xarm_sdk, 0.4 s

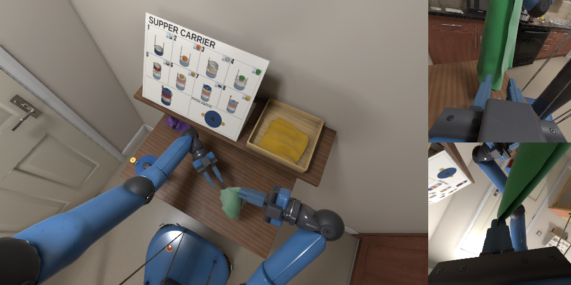R 434 -88 419, -6 96 -27, -74 -22 -64, 2. L 477 17 170, -48 -84 -25, -87 50 0, 32. Base. Camera 293 -51 1037, 36 17 -92, 47 -88 2
right.set_servo_cartesian([433.8, -87.9, 418.9, -112.6, 46.1, -13.4])
right.set_gripper_position(16)
left.set_servo_cartesian([476.6, 17.1, 170.1, -179.5, -75.4, -120.3])
left.set_gripper_position(286)
base.move(0.0, 0.0, 0.0)

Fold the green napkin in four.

right.set_servo_cartesian([433.6, -87.9, 419.0, -112.6, 46.1, -13.3])
right.set_gripper_position(27)
left.set_servo_cartesian([473.1, 12.7, 168.2, -179.6, -75.4, -120.5])
base.move(0.1, 0.0, 0.0)
